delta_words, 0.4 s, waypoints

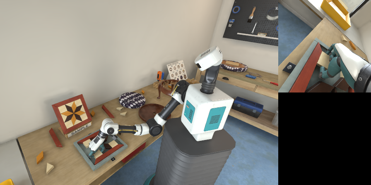R -221 867 668, 1 100 0, -71 1 -70, 31, tips 15 15 110, 16 78 109, 6 45 63, -11 43 56, -22 42 51. Base. Camera 884, 3 48 88, 100 -7 0

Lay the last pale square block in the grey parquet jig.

R right 0 cw 1 tipleft 1 open 3t500498504i499504507m500500502r500499501l500499501 B500500500
